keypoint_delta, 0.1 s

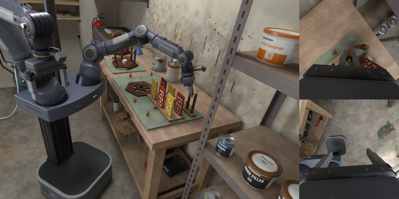R -322 359 613, 0 100 0, -46 0 -89, 110. L 301 533 996, 32 94 -11, -32 0 -95, 15. Base. Camera 1546, 5 51 86, 100 -10 0

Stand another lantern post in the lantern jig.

R500500500500500500500500500 L500494500505500513495500485 B500500500
